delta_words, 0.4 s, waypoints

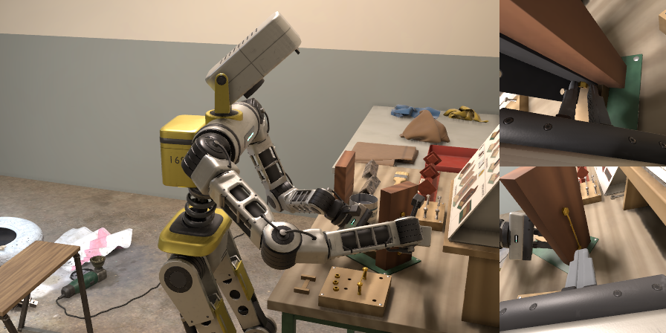R 403 704 1440, 24 47 85, 96 0 -27, 0. L 370 792 1582, 82 56 -15, -56 72 -40, 17. Base. Camera 1667, 0 33 94, 100 0 0

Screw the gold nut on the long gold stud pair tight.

R right 0 L right 4 up 1 away 2 tipnear 18 tipleft 25
